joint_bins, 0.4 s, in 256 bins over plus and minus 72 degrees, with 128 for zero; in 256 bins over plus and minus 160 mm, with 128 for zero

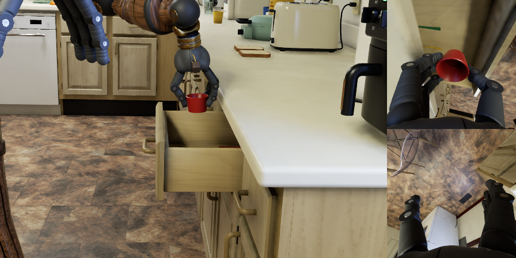R joints 53 0 61 0 -114 -90, 699 -237 391, 0 0 -100, 0 100 0, 126, tips 0 -75 145, 23 74 147, 0 74 147, -23 74 147. L joints -14 34 110 20 -93 55, 377 443 173, 3 23 -97, -71 -68 -18, 48, tips 0 35 145, 23 -25 147, 0 -30 146, -23 -14 146. Torso joints 916. Camera 1277 -625 500, -62 73 -28, 75 66 3

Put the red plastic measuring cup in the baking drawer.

128 128 128 128 128 128 255 128 128 128 128 128 128 128 128 128 128 128 128 131 115 105 116 146 118 67 128 128 128 128 128 128 128 128 128 128 128 128 128
